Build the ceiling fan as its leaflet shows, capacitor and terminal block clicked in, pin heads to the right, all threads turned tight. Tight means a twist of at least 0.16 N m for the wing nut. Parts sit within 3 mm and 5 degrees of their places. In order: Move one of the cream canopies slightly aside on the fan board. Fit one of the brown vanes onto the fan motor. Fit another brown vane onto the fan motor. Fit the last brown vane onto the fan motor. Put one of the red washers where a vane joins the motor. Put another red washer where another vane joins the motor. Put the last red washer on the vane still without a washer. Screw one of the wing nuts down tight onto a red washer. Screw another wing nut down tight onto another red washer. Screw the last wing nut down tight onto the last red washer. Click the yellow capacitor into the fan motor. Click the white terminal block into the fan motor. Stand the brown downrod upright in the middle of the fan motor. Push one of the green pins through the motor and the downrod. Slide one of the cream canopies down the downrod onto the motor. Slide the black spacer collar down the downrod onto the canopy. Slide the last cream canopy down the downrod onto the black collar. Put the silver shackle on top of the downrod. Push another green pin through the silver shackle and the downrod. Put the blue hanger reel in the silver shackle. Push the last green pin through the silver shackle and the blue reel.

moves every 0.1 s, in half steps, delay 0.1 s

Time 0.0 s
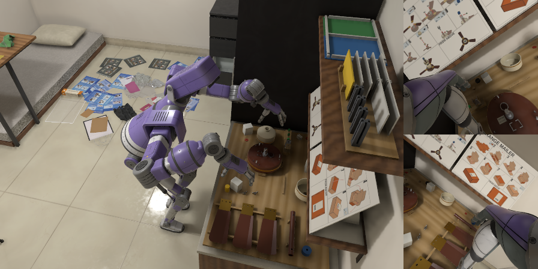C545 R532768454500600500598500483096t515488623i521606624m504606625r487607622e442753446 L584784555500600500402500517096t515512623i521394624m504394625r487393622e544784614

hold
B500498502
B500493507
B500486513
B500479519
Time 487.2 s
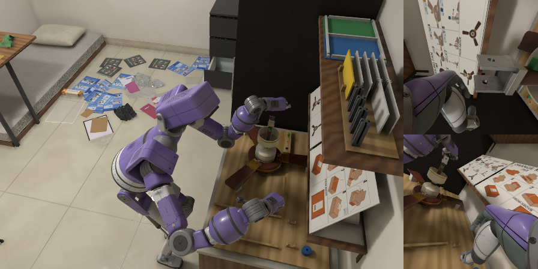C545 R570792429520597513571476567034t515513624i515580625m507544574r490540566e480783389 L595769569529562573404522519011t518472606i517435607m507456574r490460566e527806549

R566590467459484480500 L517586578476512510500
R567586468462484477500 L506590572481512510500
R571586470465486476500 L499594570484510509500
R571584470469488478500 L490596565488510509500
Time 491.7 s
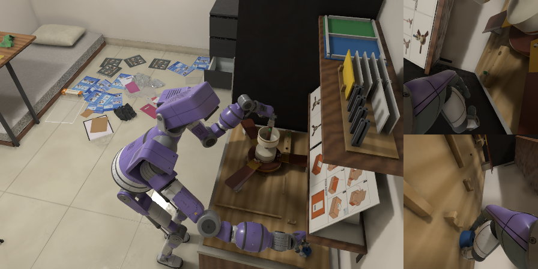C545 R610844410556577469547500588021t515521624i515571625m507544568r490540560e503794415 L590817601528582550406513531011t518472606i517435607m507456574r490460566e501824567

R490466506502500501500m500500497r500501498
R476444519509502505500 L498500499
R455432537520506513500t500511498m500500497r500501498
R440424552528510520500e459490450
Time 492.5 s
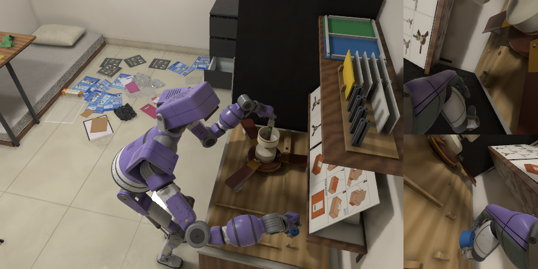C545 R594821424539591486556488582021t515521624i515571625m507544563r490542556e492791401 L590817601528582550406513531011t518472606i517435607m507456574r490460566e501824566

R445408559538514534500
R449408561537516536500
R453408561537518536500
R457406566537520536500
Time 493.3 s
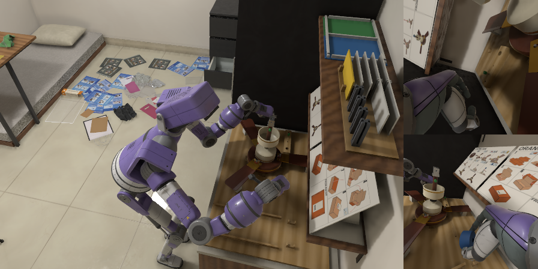C545 R571783453493594534583487555021t515521624i515571625m507544563r490542556e498781400 L590816601528582550406513531011t518472606i517435607m507456574r490460566e501823566

R490450556523520521500
R495456556520520518500
R498456567520522518500
R502452585523526517500
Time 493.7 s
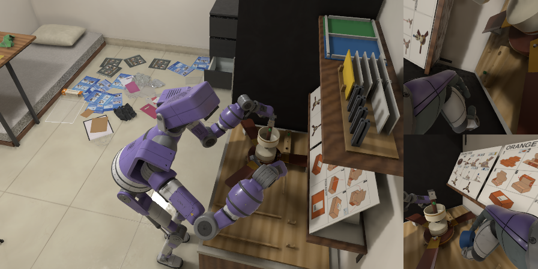C545 R568771467484585551592493539021t515521624i515571625m507544563r490542556e503778404 L590817601528582550406513531011t518472606i517435607m507456574r490460566e501823566

R505452600523530517500
R510458608522532514500
R515466611519532511500
R520474618517532507500
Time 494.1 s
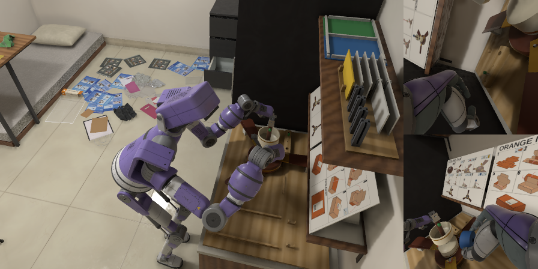C545 R569760488487574566598501519021t515521624i515571625m507544563r490542556e510776413 L590817601528582550406513531011t518472606i517435607m507456574r490460566e501823566

R523484617511530504500
R524488615509530500500
R527494615507528499500
R526500607504524497500e529480582
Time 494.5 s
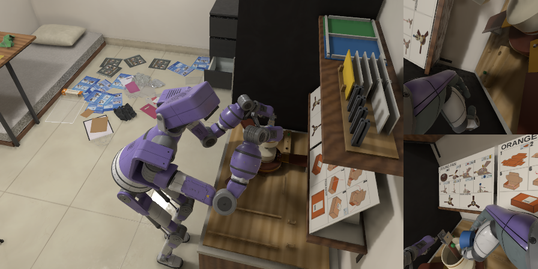C545 R574756514500567575600504496021t515521624i515571625m507544563r490542556e520773429 L590817601528582550406513531011t518472606i517435607m507456574r490460566e501823566

R525504600503522495500e522476576
R522504578503518495500e515470556
R517504557500512496500e510464535 L500500500
R510504535499508497500e507470520
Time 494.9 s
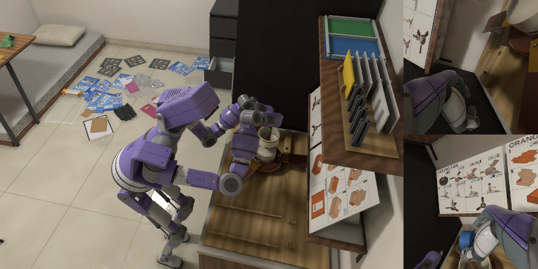C545 R579756535514565575598501481021t515521624i515571625m507544563r490542556e524767445 L590817601528582550406513531011t518472606i517435607m507456574r490460566e501823566

R504502514
hold
R501500498
hold
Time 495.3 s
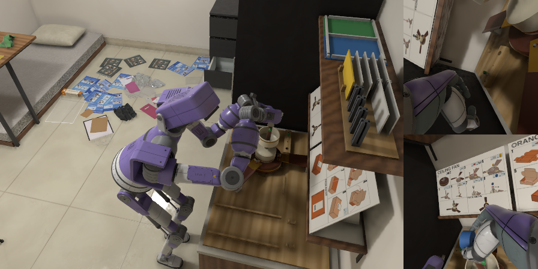C545 R581756540517565574597500477021t515521624i515571625m507544563r490542556e525764448 L590817601528582550406513531011t518472606i517435607m507456574r490460566e501824566

R500502500495500502500e502484501
R501500503484500505500e504454505
R502498505474500506500e504432514
R501500507471500507500e502426522
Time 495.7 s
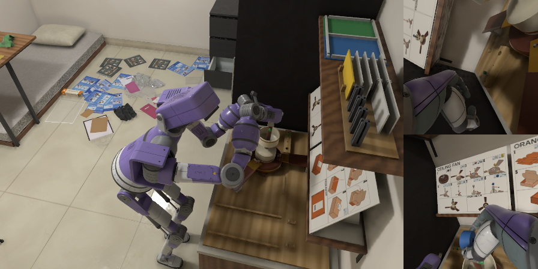C545 R581757540516571569597500477021t515521624i515571625m507544563r490542556e526759448 L590817601528582550406513531011t518472606i517435607m507456574r490460566e501824566

R502502505474500506500e498438520
R502508501484500505500e499462511
R501510503492500502500e499480506
R502510505e498488504
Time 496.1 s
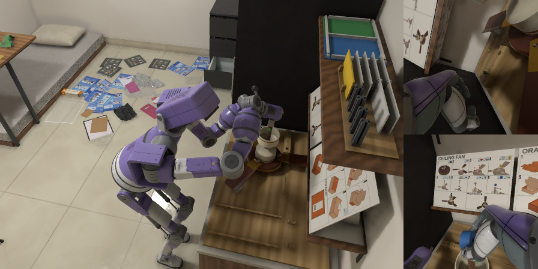C545 R581759540513581557597501477021t515521624i515571625m507544563r490542556e526747452 L590817601528582550406513531011t518472606i517435607m507456574r490460566e501824566

R502504505504500497500e498488495
R502506501511500497500e500498484
R500506496518500496500e500512470
R499504493524500493500e499520461
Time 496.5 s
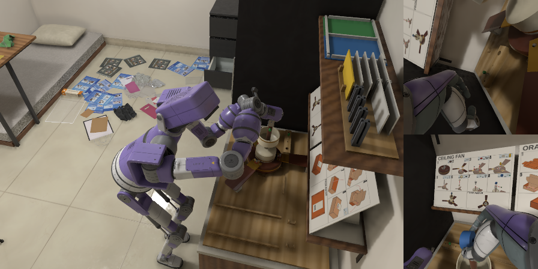C545 R581759541514578561597500477021t515521624i515571625m507544563r490542556e525745451 L590817601528582550406513531011t518472606i517435607m507456574r490460566e501824566

R498508492526500494500
R497506494525500495500
R497512494520500497500
R498514495
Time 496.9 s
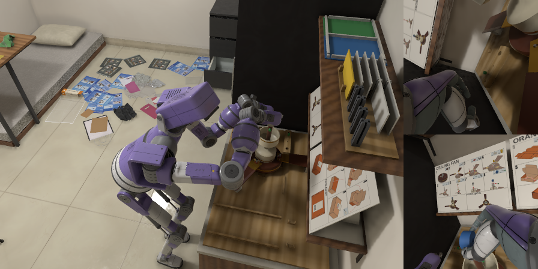C545 R581761540517565574597501477021t515521624i515571625m507544563r490542556e525751443 L590817601528582550406513531011t518472606i517435607m507456574r490460566e501824567

R499520497
R499526497
R501526498
R500520500
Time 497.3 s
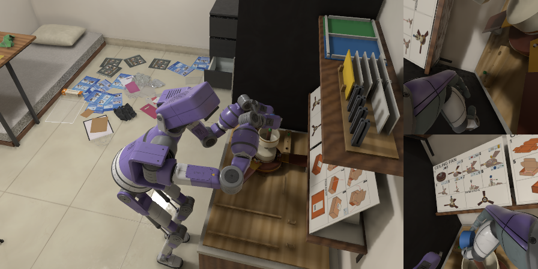C545 R581765540517564575597501477021t515521624i515571625m507544563r490542556e525756441 L590817601528582550406513531011t518472606i517435607m507456574r490460566e501824567

R500514500e499502497
hold
hold
hold
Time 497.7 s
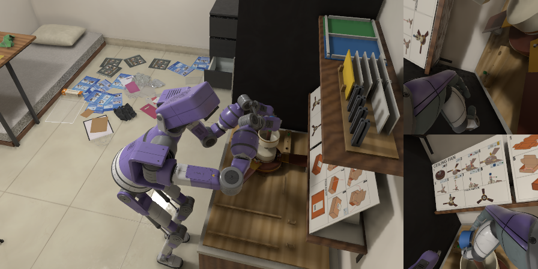C545 R581768540517564575597501477021t515521624i515571625m507544563r490542556e525757440 L590817601528582550406513531011t518472606i517435607m507456574r490460566e501824567

Rt500508499i501491499m500501500r500501500
Rt500503500i501497500r500501500
Rt500499500i500501500m500499500r500499500
Rt500499500i500501500m500499500r500499500
Rt500498500i500502500
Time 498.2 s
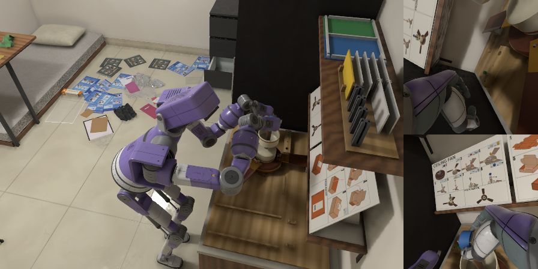C545 R581768540517564575597501477024t515520624i515572626m507544563r490542556e525757440 L590817601528582550406513531011t518472606i517435607m507456574r490460566e501824566

Rt500498500i500502500
Rt500495500i500506500m500500502r500500502
Rt500496500m500500506r500499505
Rm500500507r500499505
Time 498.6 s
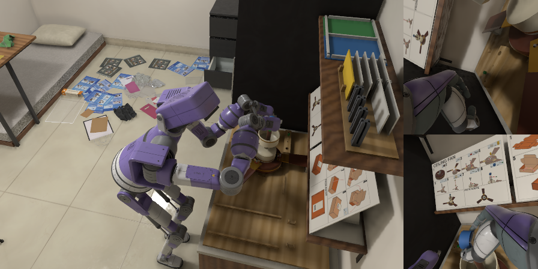C545 R581768540517564575597501477029t515516624i515576626m507544564r490542557e525757440 L590817601528582550406513531011t518472606i517435607m507456574r490460566e501824566

Rm500500506r500499506
Rm499500505r500499505
Rm499500504
Rr500500502
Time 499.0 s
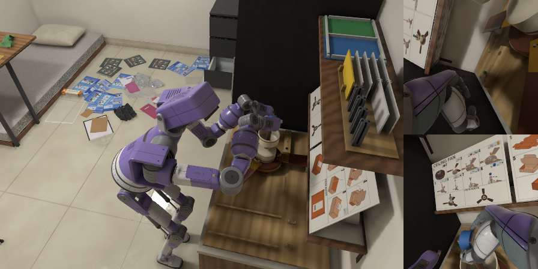C545 R581768540517564575597501477031t515515624i515579626m506543572r490540564e525757440 L590817601528582550406513531011t518472606i517435607m507456574r490460566e501824566

hold
Rr500500501
R500496500 L504502497t500502500i500498500
R500480500 L522506489496502503500
R498462495501500498500 L540512481493506508500
R493452471500500496500 L549516477493508510500
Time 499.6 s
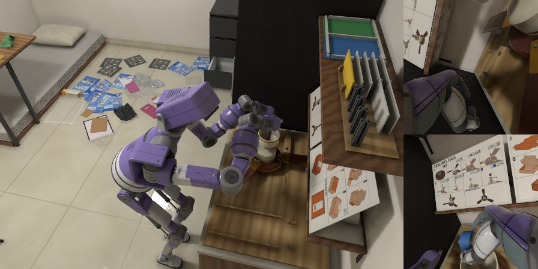C545 R581766540517564575597501477032t515515624i515579626m506543574r490540566e525756440 L592817600528583549406513532013t518473606i517433608m507456574r490460566e502823566

R488452443497498494500e486474447 L551518473491510509500
R481456414496496491500e474480418 L550518470491510509500
R477464396498496487500e464492403 L549518472493510510500
R477470387498496487500e456500401 L551518473493510510500
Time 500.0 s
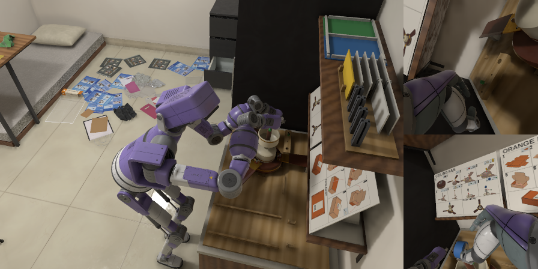C545 R578756528519564575598495478032t515515624i515579626m506543574r490540566e522752430 L603821594524588541408508537014t518474606i517433608m507456574r490460566e511818566

R475472386498496487500e445502400 L553516474493508510500
R474476388498496487500e438508405 L551516473493508510500
R473482385498496487500e426508405 L551516473493508510500
R473486385498496487500 L546516475493508508500
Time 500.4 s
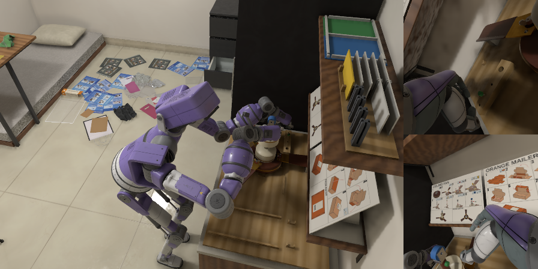C545 R574749504524563574597485481032t515515624i515579626m506543574r490540566e511752408 L614825588520592535410503543014t518474606i517433608m507456574r490460566e520811565

R474490388498496487500 L536512481494508506500
R478494395500496488500 L522508489
R480498407499496490500
R483500422498498492500e426504455 L500500500500500500500
